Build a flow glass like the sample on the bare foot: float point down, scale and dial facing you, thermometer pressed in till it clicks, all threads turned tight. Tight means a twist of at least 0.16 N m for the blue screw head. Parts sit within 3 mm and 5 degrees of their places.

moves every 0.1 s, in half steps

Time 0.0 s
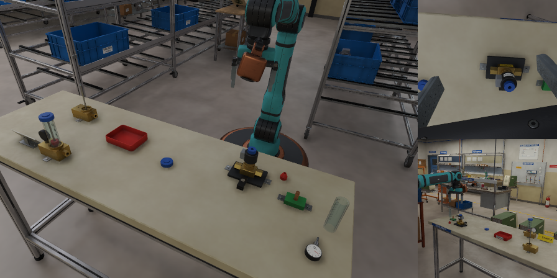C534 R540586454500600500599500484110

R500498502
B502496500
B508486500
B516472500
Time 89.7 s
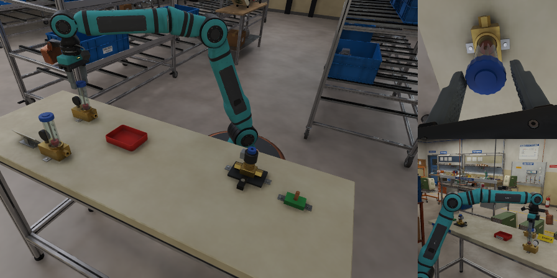C534 R376613503501600500476500403053

R502496501498354500500
R502496501498354500500
R502496501498354500500
R503496503498354500500
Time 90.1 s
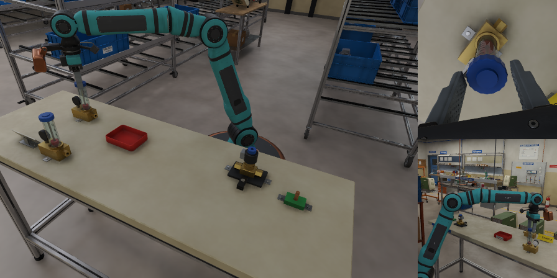C534 R376613503500600500553500415053

R503496503498354500500
R502498501500354500500
R502498501500352500500
R502498501500352500500
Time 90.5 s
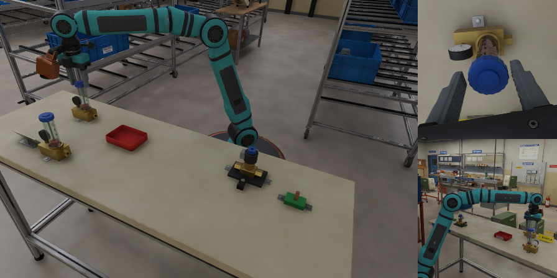C534 R376613503500600500598500479053

R502496501498354500500
R502496501498354500500
R502496501500354500500
R502496501500354500500
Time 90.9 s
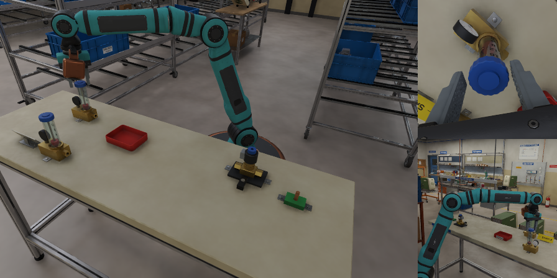C534 R376613503500600500583500556053

R502496501500354500500
R502496501500354500500
R500498502500362500500
R502498501500380500500
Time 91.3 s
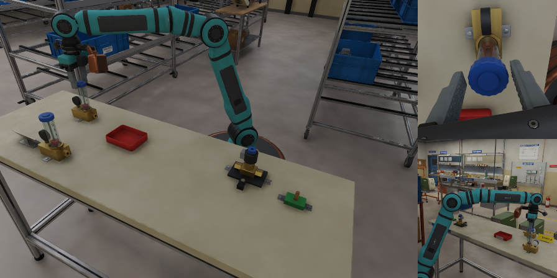C534 R376613503500600500520500598053

R502498501500410500460
R502496501500446500460
R502496501500474500460
R502496501500492500490
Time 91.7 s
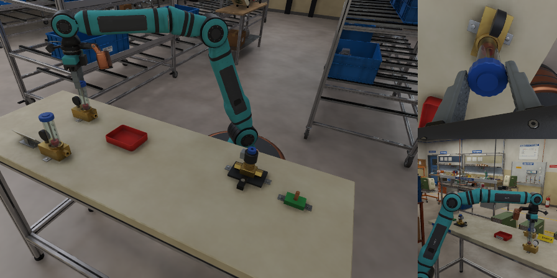C534 R376613503500600500488500599043

R502496501500498500490
R502496501500500500490
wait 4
R502496501500526500500
R502496501500554500500
R502496501500590500500
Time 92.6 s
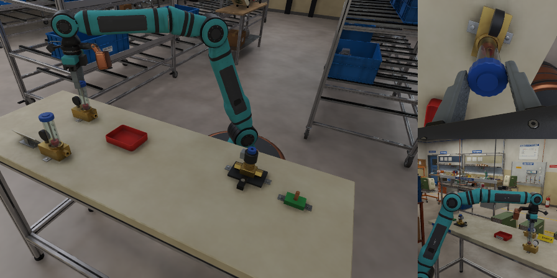C534 R376613504500600500498500600043

R502496501500616500500
R502496501500634500500
R502496500500642500500
R502496500500646500500
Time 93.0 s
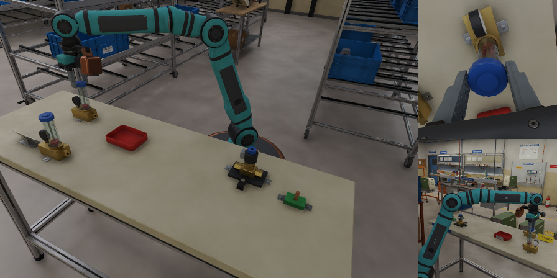C534 R376613504500600500561500580043

R502496500500648498500
R502496500500648498500
R500496500500646500500
R500496498500646500500
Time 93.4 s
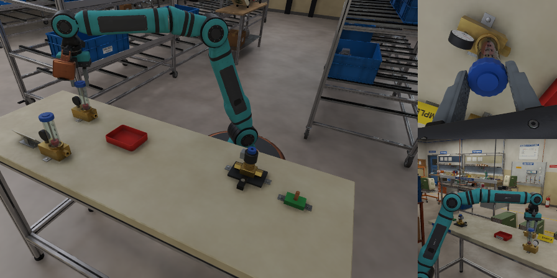C534 R376613504500600500599500512043

R500496498500646500500
R500496498498648500500
R498496499499648502500
R498496499499648502500
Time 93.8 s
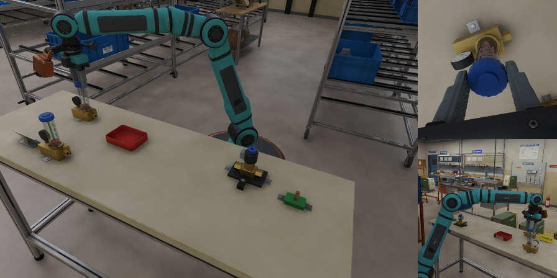C534 R376613504501600500577500437043

R498496499500646502500
R498496499500646502500
R498496499500646502500
R498496500500648502500
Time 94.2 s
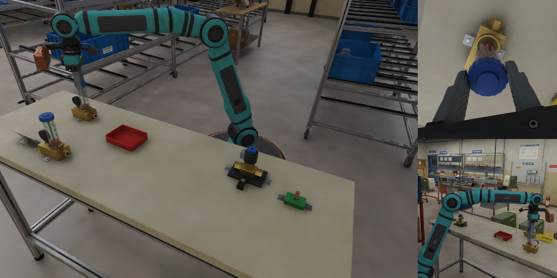C534 R376613504501600500509500400042

R498496500500648502500
R498496500500648502500
R498496500502646501500
R499496502502646501500
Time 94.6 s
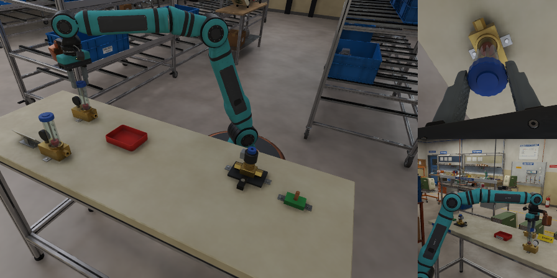C534 R376613503501600499434500425042

R499496502502646500500
R499496502502646500500
R499498502500648500500
R499498502500648500500
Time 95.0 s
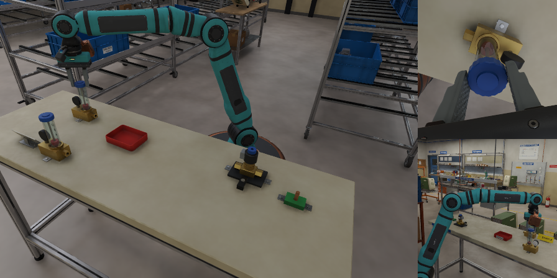C534 R376613503500600500400500494042

R499498502500648500500
R499498502500646500500
R500498502500632500500
R500498502500612500500
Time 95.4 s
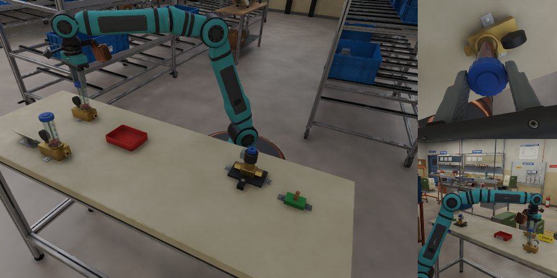C534 R376613503500600500426500567042

R500496502500578500500
R500496502500546500500
hold
hold
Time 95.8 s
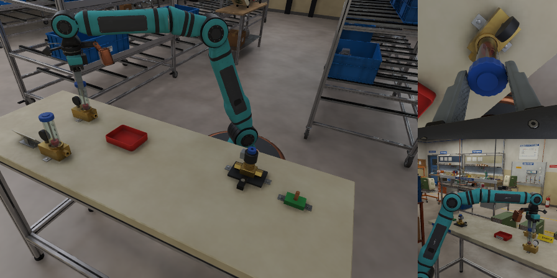C534 R376613503500600500453500588042

hold
hold
R500496502500498500510
hold
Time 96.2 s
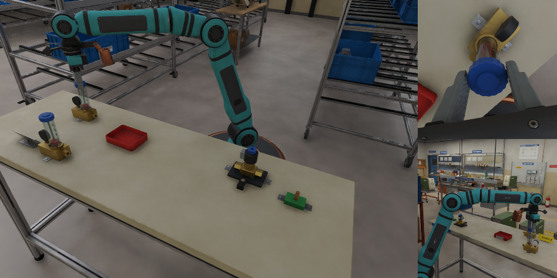C534 R376613503500600500454500589044

hold
hold
hold
R502498501500482500500
R502498501500456500500
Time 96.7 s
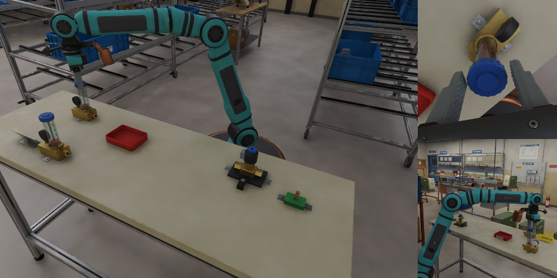C534 R376613503500600500450500586052

R502498501500420500500
R502498501500388500500
R502496501500366500500
R502496501500354500500
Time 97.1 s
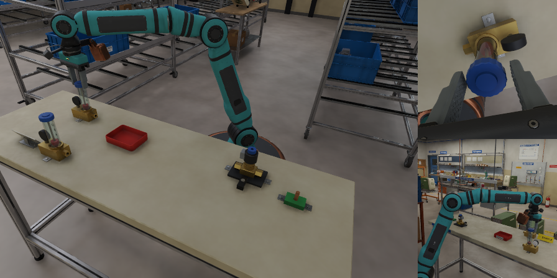C534 R376613503500600500410500544052

R502496501500350500500
R502498501500350500500
R502498501500350500500
R502498501498350500500
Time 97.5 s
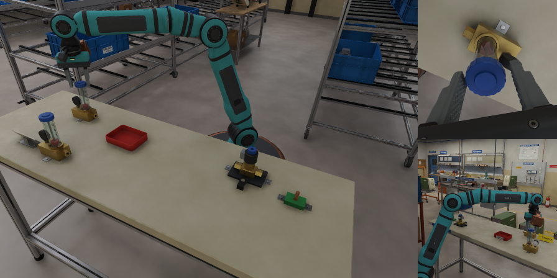C534 R376613503501600500407501464052

R502496501498350500500
R502496501499350502500
R502496501499350502500
R502498501499350502500
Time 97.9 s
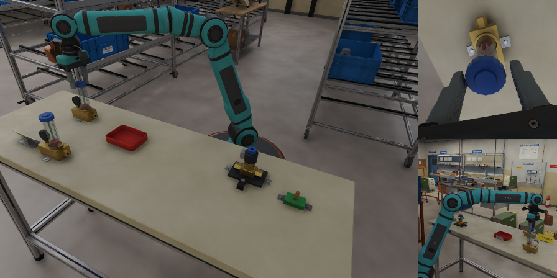C534 R376613503500600500463500407052

R503498503500350500500
R503498503500350500500
R502496501500348500500
R502496501498348500500
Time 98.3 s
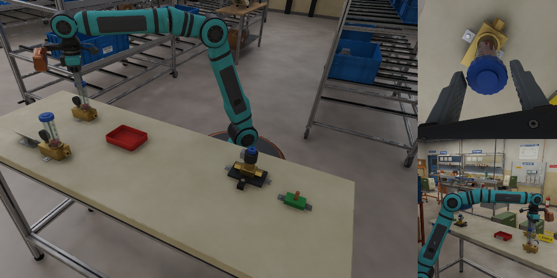C534 R376613503500600501543500410052

R502496501498350500500
R502496501498350500500
R502496501498350500500
R502496501500350500500
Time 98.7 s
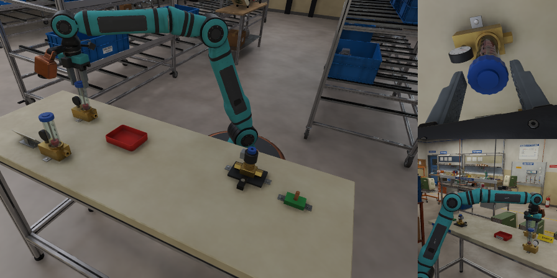C534 R376613503500600500595500470052

R502496501500350500500
R502498501500364500500
R502498501500384500460
R500498502500418500460
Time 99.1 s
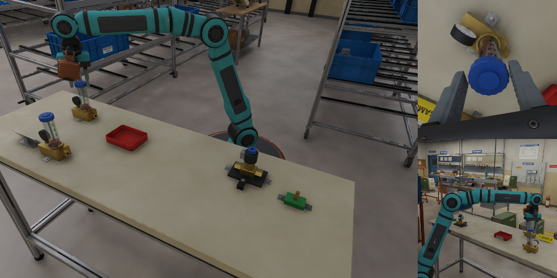C534 R376613503500600500591500541044

R500496502500454498460
R499496502500480500490
R499496502500494500490
R499496502500500500490
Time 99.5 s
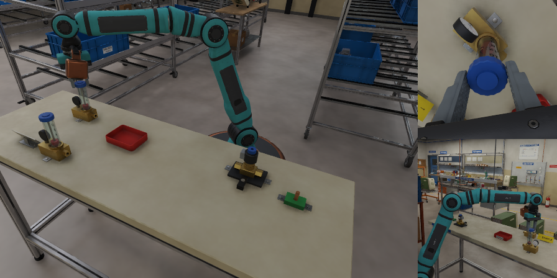C534 R376613503500600500585500553043

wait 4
R499496502500522500500
R499496502500548500500
R499496502500582500500
R499496502500608500500
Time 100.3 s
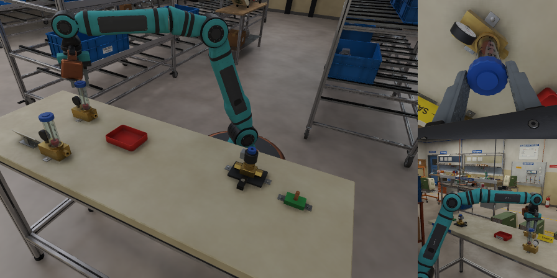C534 R376613503500600500593500536043

R499496502500624500500
R499496502500630500500
R499496502500634500500
R499496502500634500500
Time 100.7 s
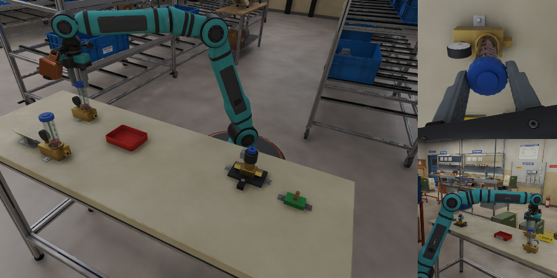C534 R376613503500600500595500470043

R499496502500634500500
R499496502500634500500
R500496502500636500500
R500496502500632500500
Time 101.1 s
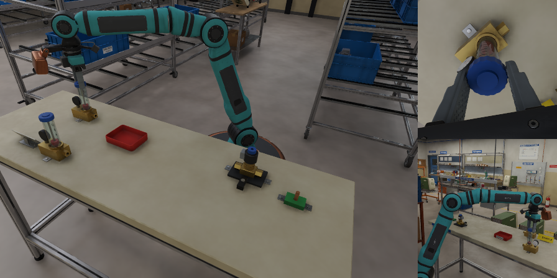C534 R376613503500600500552500414043

R500496502500618500500
R500496502500596500500
R500496502500572500500
R500496502500550500500
